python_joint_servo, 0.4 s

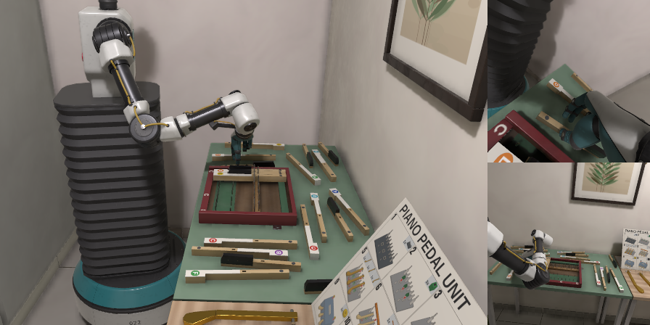R joints 17 36 96 77 -100 -71, 421 -312 45, 0 4 -100, 7 100 4, 18, tips 15 30 125, 24 64 125, 7 64 125, -10 40 66, -21 40 59. Torso joints 354. Base. Camera 176 -1667 665, 18 89 -42, 98 -19 2
arm.servo_j([0.295, 0.632, 1.678, 1.340, -1.751, -1.243])
arm.gripper.move(0.018)
arm.move_thumb(0.015, 0.030, 0.125)
arm.move_index(0.024, 0.064, 0.125)
arm.move_middle(0.007, 0.064, 0.125)
arm.move_ring(-0.010, 0.040, 0.066)
arm.move_little(-0.021, 0.040, 0.059)
torso.move(0.354)
base.move(0.000, 0.000, 0.000)

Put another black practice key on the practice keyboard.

arm.servo_j([0.285, 0.591, 1.622, 1.285, -1.730, -1.309])
arm.gripper.move(0.019)
